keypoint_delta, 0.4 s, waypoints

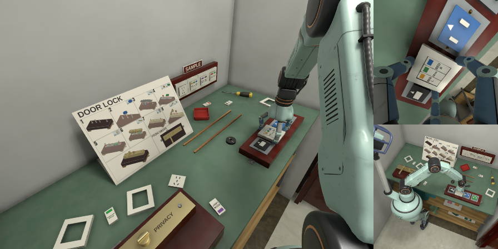R 351 495 571, 0 100 1, 70 1 -72, 94, tips 0 -55 147, 47 25 146, -50 27 147. Base. Camera 547, -4 60 80, 100 6 0

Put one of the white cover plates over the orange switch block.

R500502500503500497497500503t500499500i501501500m499500500 B500500500
